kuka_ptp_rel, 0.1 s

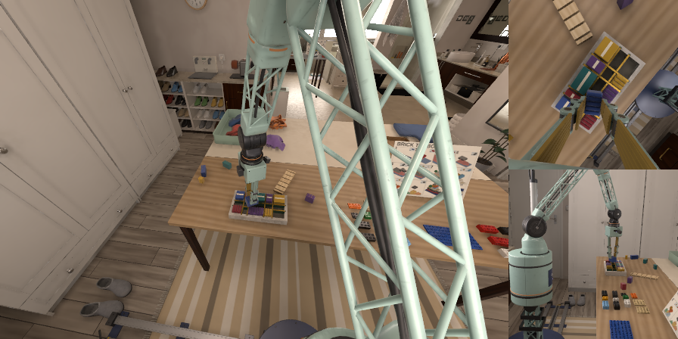R joints -28 36 122 2 21 88, 591 305 118, 1 2 -100, -88 -48 -2, 39. Torso joints 147. Base. Camera 62 221 783, 73 10 -67, 13 -99 0

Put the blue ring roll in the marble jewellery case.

PTP_REL {A1 1.56, A2 -0.54, A3 1.68, A4 -1.20, A5 -1.09, A6 4.40}
GRIP(1.1)
